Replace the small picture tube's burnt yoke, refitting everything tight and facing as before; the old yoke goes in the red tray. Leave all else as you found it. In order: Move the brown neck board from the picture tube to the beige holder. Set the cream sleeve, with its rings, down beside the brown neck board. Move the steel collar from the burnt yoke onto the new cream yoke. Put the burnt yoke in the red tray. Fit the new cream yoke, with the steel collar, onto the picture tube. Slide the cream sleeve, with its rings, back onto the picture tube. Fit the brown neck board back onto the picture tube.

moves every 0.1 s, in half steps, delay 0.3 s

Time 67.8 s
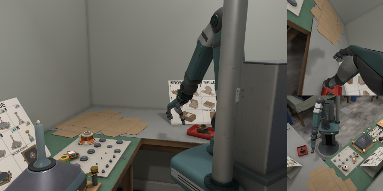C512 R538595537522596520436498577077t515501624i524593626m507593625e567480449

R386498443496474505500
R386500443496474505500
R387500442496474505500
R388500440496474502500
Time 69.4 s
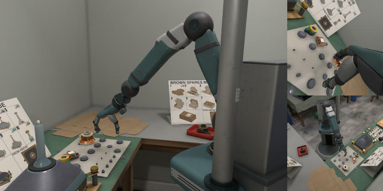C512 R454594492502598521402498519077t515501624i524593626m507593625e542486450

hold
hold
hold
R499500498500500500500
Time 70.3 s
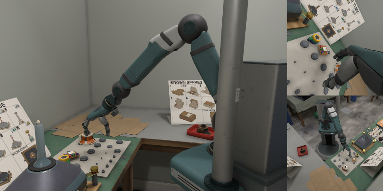C512 R448593488501598521401498514077t515501624i524593626m507593625e539486451

B560500501
B559500501
B554500500
B544500500
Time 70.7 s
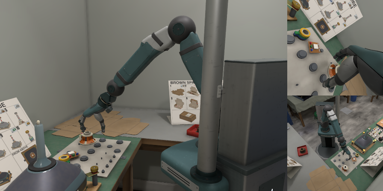C512 R438594504501598521401498514077t515501624i524593626m507593625e528486469

B531500500
B515500501
hold
hold
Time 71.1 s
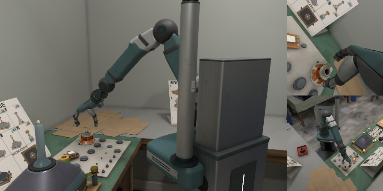C512 R427594522501598521401498514077t515501624i524593626m507593625e518486485

hold
hold
R501516502
R501534502
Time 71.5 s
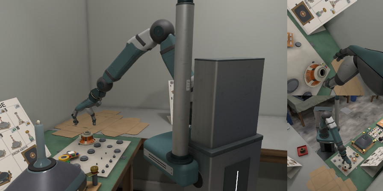C512 R426594523501598521401498514077t515501624i524593626m507593625e518486486

R500554504
R500560504
R500558504
R501548502
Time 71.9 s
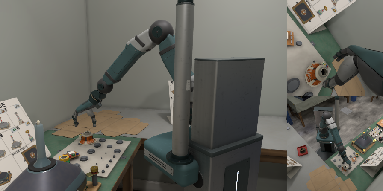C512 R426598524501598521401498514077t515501624i524593626m507593625e514488487

R500534500
R500522500
R500510500
hold
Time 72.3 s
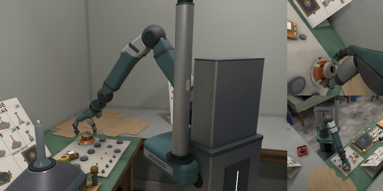C512 R426609524501598521401498514077t515501624i524593626m507593625e508492490

hold
Rt501505500i500496500m500495500
hold
Ri500496500m500495500
Rt500504500i500496500m500495500
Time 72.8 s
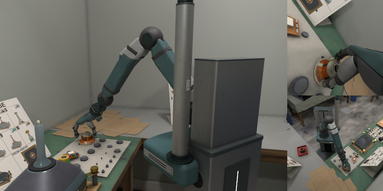C512 R426611524501598521401498514077t515501624i524593626m507593625e507493490

Rt500504500i500496500m500495500
Rt500504500i500496500m500495500
Rt500504500i500495500m500499500
Rt500499500i500495500
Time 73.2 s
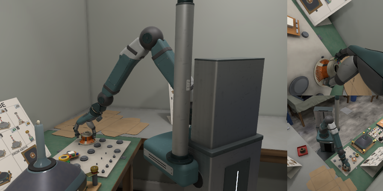C512 R426611524501598521401498514065t515507624i524587626m507586625e507493490

Ri500499500
Rt500504500m500497499
Rt500510500i500498500m500495499
Rt500512499i499495499m499494499
R500500500502498499500i499495500
R501502497509490500500t500511499i499494499m500494499
R502502495518480499500i500494500
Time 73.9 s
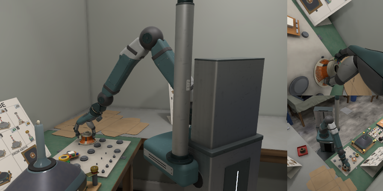C512 R426611524501598521401498514059t515509624i524583625m507584625e507493490

R502502495522472499500
R501504493527470499500
R501504493528470501500
R503504494529472503500
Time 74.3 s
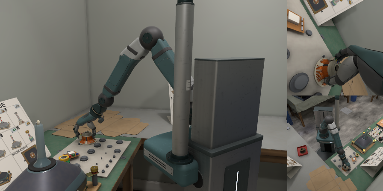C512 R426611524498595531400498502059t515509624i524582625m507584625e507492490

R504504495530474504500
R506504494530474504500
R503504494528476505500
R503504494526480506500
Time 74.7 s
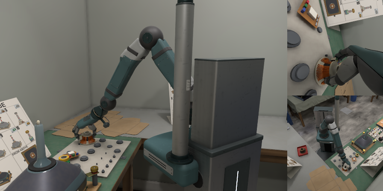C512 R426612523488587548402498481059t515509624i524583625m507584625e507492489

R503502496516488505500
hold
hold
Rt500508500i500496500m500495500
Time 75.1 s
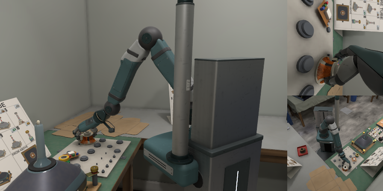C512 R426612523478577560406499467059t515509624i524583625m507584625e506493488

Rt500503500i500499500m500498500
Rt500499500i500501500m500501500
Rt500497500i500503500m500503500
Rt500495500i500505500m500505500
Rt500490500i500510500m500510500
Rt500493500m500507500
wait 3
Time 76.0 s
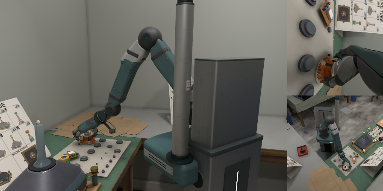C512 R426612523478577560406499467075t515501624i524591626m507592626e506493488

R500496500
R500478500
R500458500
R501442502492506498500
R502438504484514495500
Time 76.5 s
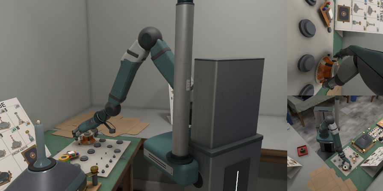C512 R426611523478577560406499467079t515499624i524594625m507594625e507492488

R503450505476520493500
R505466504471524493500
R503478505470526496500
R504484507473528496500
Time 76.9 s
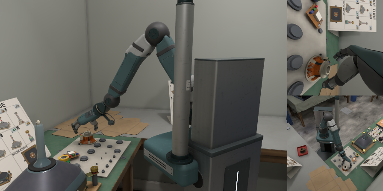C512 R427600523483582555404498472079t515499624i524594625m507594625e516487485

R506488506473528496500
R506490506474530498500
R506490506473530501500
R506490506474530503500
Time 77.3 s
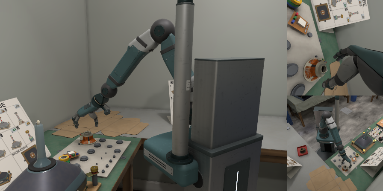C512 R428596523495592539400498491079t515499624i524594625m507594625e519486485

R506490506477530503500
R506492506477532503500
R506492506476532506500
R506492506479532507500
